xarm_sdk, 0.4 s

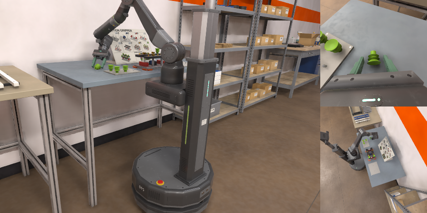R 528 247 874, -38 56 -73, 82 57 0, 58. Base. Camera -908 1044 1153, 67 -66 -33, -69 -72 5
arm.set_servo_cartesian([528.1, 247.1, 873.8, 179.7, -42.9, 124.8])
arm.set_gripper_position(445)
base.move(0.0, 0.0, 0.0)

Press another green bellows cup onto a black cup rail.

arm.set_servo_cartesian([527.4, 246.7, 869.8, 179.8, -42.8, 124.8])
arm.set_gripper_position(213)
base.move(0.0, -0.1, 0.0)
